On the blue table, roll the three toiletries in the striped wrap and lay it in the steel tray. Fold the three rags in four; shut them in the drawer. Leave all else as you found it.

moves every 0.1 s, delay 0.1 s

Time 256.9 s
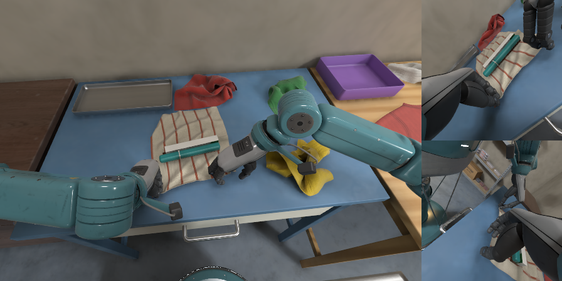C554 R513612304500600500401500485036t514521624i522572626m504572625e602576284 L467615296500600495509495401000t515459626i522448626m503452626e396568276 E494554

R499496504500498500500t501500501
R499498504500498500500
R499499505500498500500i500499500
R498500506500498500500t500501500
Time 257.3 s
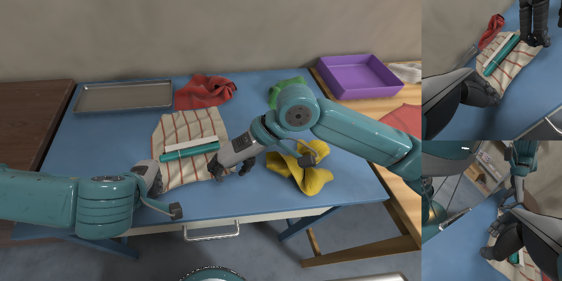C554 R513611305500600499402500482037t515521625i521573626m504572625e600576286 L467615296500600495509495401000t515459626i522448626m503452626e396568276 E494554

R497500506500498501500
R498500506500498501500
R498500507500498500500
R498500507500498500500
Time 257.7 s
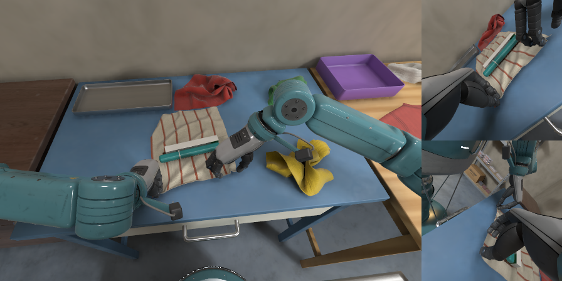C554 R512610308499600499402499479036t515521625i521572626m504572625e599576287 L467615296500600495509495401000t515459626i522448626m503452626e396568276 E494554

R498500506
R498500506500498500500
R498500506500498500500
R498501506500498501500
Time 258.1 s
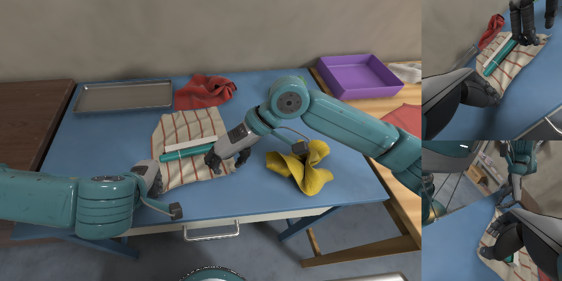C554 R511610311499600499403499476036t515521625i521572626m504572625e597575289 L467615296500600495509495401000t515459626i522448626m503452626e396568276 E494554

R498502505
R499503504
R500505502
R500507501
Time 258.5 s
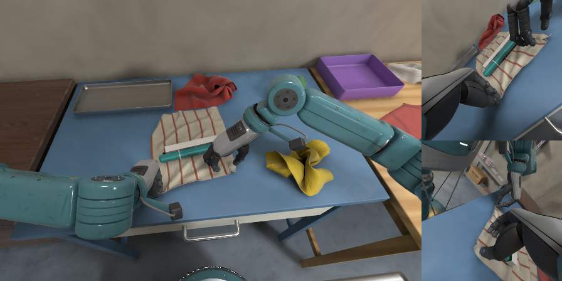C554 R510611313498600499403498474036t515521625i521572626m504572625e595576289 L467615296501600495509495401000t515459626i522448626m503452626e396568276 E494554

R500508501
R500508501
R500508500
R500507500
